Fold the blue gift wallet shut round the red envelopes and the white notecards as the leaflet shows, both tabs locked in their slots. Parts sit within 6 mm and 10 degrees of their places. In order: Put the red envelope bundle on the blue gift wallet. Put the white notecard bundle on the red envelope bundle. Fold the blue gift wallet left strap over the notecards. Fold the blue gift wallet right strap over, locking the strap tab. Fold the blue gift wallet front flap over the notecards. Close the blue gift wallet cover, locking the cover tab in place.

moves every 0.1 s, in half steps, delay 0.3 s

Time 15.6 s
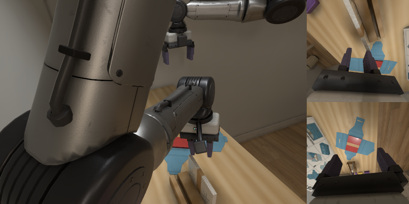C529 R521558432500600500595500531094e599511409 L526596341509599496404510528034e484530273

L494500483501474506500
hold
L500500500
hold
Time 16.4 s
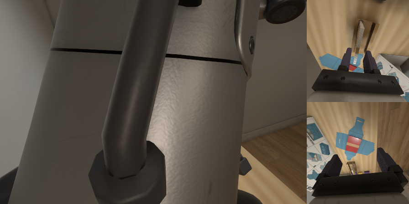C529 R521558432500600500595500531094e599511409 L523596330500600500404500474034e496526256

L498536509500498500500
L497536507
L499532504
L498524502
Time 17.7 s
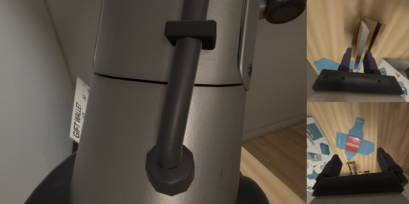C529 R521558432500600500595500531094e599511409 L523607332500600500404500473034e498529260

hold
L500500500500500500496
hold
L500500500500500500496
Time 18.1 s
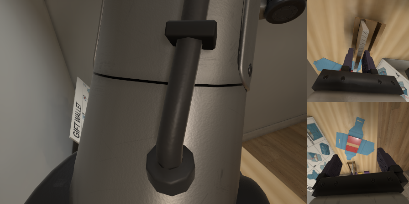C529 R521558432500600500595500531094e599511409 L523607332500600500404500473026e498529260

hold
L500500500500500500496
hold
L500500500500500500496
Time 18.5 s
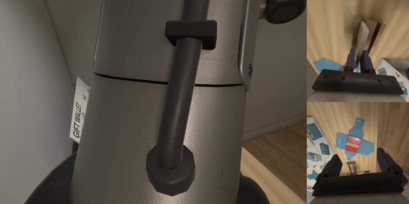C529 R521558432500600500595500531094e599511409 L523607332500600500404500473018e498529260

hold
L500500500500500500497
hold
hold
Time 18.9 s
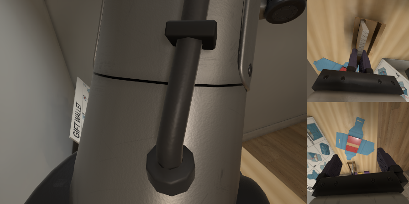C529 R521558432500600500595500531094e599511409 L523607332500600500404500473010e498529260

hold
L500486500
L499470504
L491460526
L485458554
L475464587500504500500
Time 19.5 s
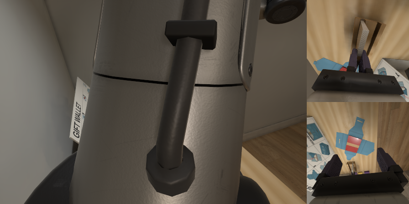C529 R521558432500600500595500531094e599511409 L523606332500600500404500473010e498529260

L475476603500510498500
L479488596501532494500
L487494576500556490500
L493496555499576486500
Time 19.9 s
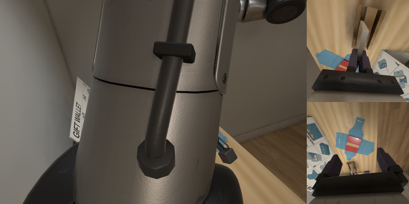C529 R521558431500600500595500531094e599511409 L520598341500600500403500474010e496531266

L500498547497586484500
L503500542495592485500
L502500540493592485500
L500498539491592486500
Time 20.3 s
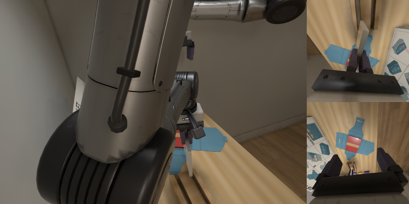C529 R521558431500600500595500531094e599511409 L517596358506600499401507508010e487535283

L498498539489594488500
L498498539488594490500
L498498539486592493500
L498498539485592495500
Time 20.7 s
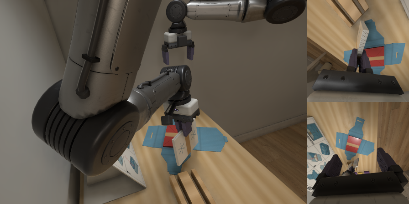C529 R521558432500600500595500531094e599511409 L518596366512598487427518566010e476534301

L494498540485592497500
L495498542484592499500
L493498542484594503500
L493498544485594505500
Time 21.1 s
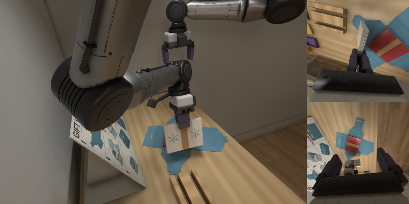C529 R521558432500600500595500531094e599511409 L517596374504596472483529594010e473532320

L491498545488592509500
L491498545488592511500
L493500546488592513500
L495504546491592514500
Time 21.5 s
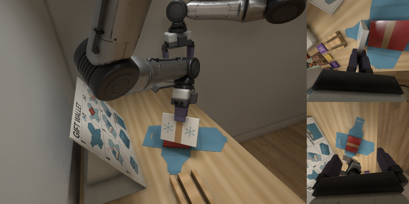C529 R521558432500600500595500531094e599511409 L516596383481592466543539581010e476528338

L495510544495592513500
L495524536497588515500
L496536529499580515500
L501542522500556510500
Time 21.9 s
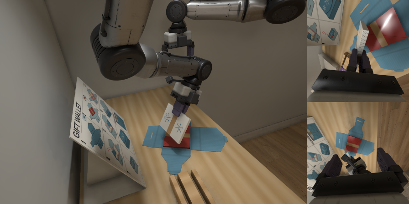C529 R521558432500600500595500531094e599511409 L514596392454587480579550535010e479523352

L499538516499532504500
L500524510
L500508502500504500500
hold
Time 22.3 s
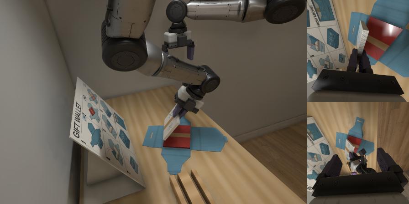C529 R521558432500600500595500531094e599511409 L513603399442581508581558490010e482521357

hold
L500504500
L502510500
L506518499
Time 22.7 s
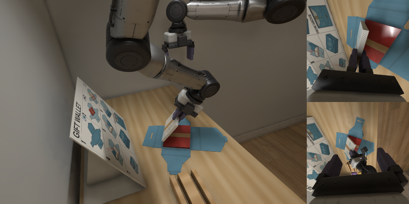C529 R521558432500600500595500531094e599511409 L513606400442581511580559485010e484522357

L510524498
L520530496
L532534495
L540540494
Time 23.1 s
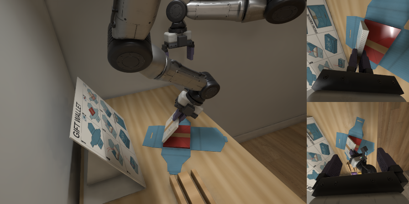C529 R521558432500600500595500531094e599511409 L514608400443581511580558485010e486522357

L541548491
L535552493499500494497
L529554492498500492500
L517544494498500492497
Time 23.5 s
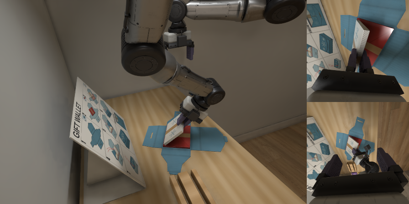C529 R521558432500600500595500531094e599510409 L519614399441580511578560485013e494526357

L509532496498500492511
hold
hold
hold
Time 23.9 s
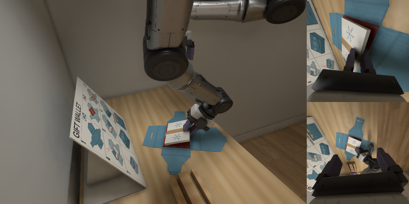C529 R521558432500600500595500531094e599511409 L524622398440579511578562486019e506529356

hold
L504500499
L510494498500500498505
L516480497
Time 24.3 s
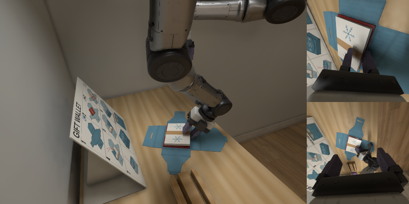C529 R521558432500600500595500531094e599511409 L525624398442581511579559485029e506530356

L518464496
L516460499
L512458499
L506442499
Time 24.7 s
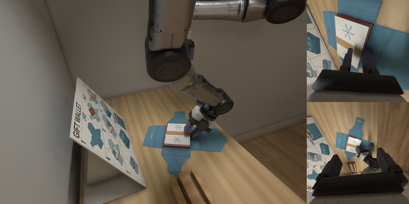C529 R521558432500600500595500531094e599511409 L527622397443581511580558485029e505529356

L500424498
L498442500
hold
hold
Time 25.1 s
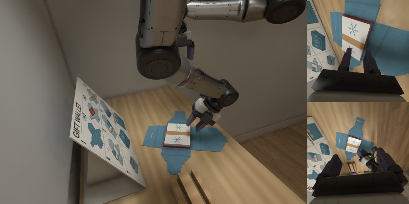C529 R521558432500600500595500531094e599511409 L529613397443581511580558485034e499527357

hold
hold
B506500500
B518500500
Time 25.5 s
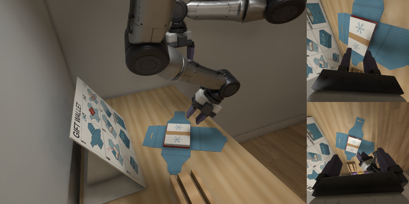C529 R521558432500600500595500531094e599511409 L529605397443581511580558485034e494525358

L499498504 B531500500
B543500500
B553500500
B561501501
